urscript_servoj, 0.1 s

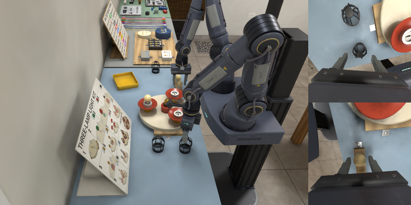R joints -18 23 -32 142 -28 16 -73, 269 -245 57, -1 0 -100, 100 -2 -1, 54. L joints -3 15 -4 135 -35 35 7, 304 222 103, 0 0 -100, -38 -92 0, 74. Torso joints 524. Base. Camera 504 967 854, -6 -79 -61, -100 5 2
servoj([-0.3101, 0.4018, -0.5566, 2.4780, -0.4946, 0.2822, -1.2791]) # right
rq_move(129) # right
servoj([-0.0605, 0.2597, -0.0705, 2.3618, -0.6097, 0.6055, 0.1203]) # left
rq_move(83) # left
set_torso([0.524])
set_base([0.000, 0.000, 0.0000])

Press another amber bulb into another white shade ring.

servoj([-0.3066, 0.4132, -0.5577, 2.4804, -0.4973, 0.2651, -1.2775]) # right
servoj([-0.0604, 0.2589, -0.0705, 2.3627, -0.6096, 0.6054, 0.1202]) # left
